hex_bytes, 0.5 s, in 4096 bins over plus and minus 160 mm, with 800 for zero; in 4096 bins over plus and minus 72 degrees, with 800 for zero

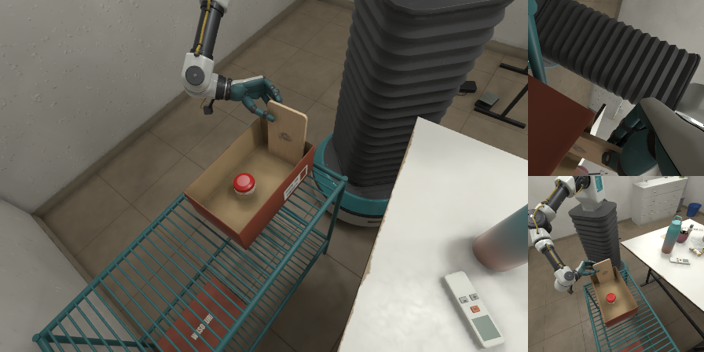R -21 573 564, 72 32 -62, 62 11 78, 4, tips 15 22 124, 19 41 122, 4 42 122, -12 47 121, -28 49 109. Camera 728, -8 84 53, 100 10 0

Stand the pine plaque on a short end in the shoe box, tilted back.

80080080080080080059D7FC6C28078129F383B7FCA138327F89C28077F999F80E
